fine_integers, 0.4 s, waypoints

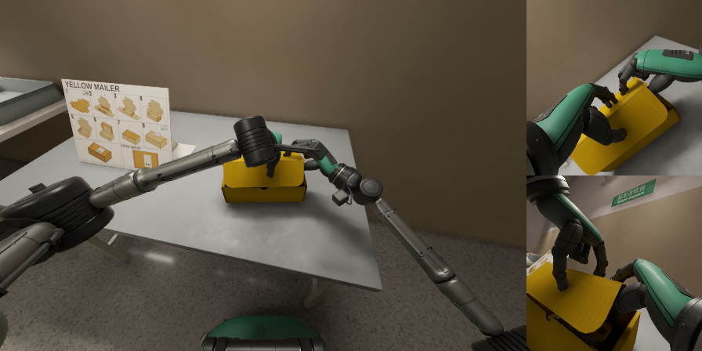R 552 -77 920, 45 74 -50, 59 17 79, 3, tips 12 36 124, 24 55 124, 9 55 124, -10 43 56, -22 42 51. L 510 -25 932, 19 -3 -98, -97 16 -19, 53, tips 16 -14 124, 23 -82 125, 6 -81 124, -10 -42 59, -22 -41 53. Base. Head 0 38. Camera 153 0 1267, 68 0 -73, 0 -100 0
55211,-7682,92022,12530,23582,15346,334,1189,3643,12354,2359,5488,12440,907,5466,12365,-996,4344,5590,-2214,4207,5094,51018,-2478,93188,-19476,22979,-2210,5283,1564,-1385,12444,2347,-8214,12508,581,-8121,12445,-1029,-4164,5886,-2164,-4064,5333,0,0,0,7,6640

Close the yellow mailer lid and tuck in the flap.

55098,-7727,92191,12468,23617,15342,0,1253,6651,10863,2108,4306,11919,509,4066,11567,-1004,4359,5558,-2164,4160,5144,51741,-2370,92404,-17868,22370,-4499,4805,1508,-1812,12431,2362,-8160,12515,589,-8074,12452,-1040,-4175,5992,-2154,-4055,5500,-1,2,3,-2,6640
